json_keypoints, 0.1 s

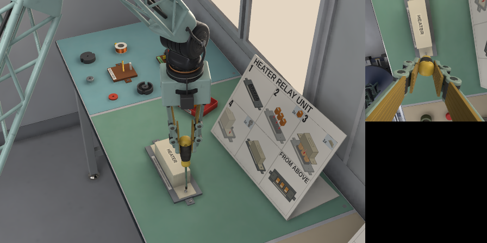R 383 -635 211, 0 -1 -100, -30 -95 1, 31. Base. Camera -566 -240 1206, 69 -28 -67, -38 -93 0
{"arm": {"points": [383.3, -634.2, 331.4, 390.7, -610.6, 211.3, 375.5, -659.2, 211.6]}, "base": [0.0, 0.0, 0.000]}

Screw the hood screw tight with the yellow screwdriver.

{"arm": {"points": [382.7, -633.3, 331.4, 382.3, -623.9, 211.4, 383.0, -644.1, 211.5]}, "base": [0.1, 0.1, 0.000]}
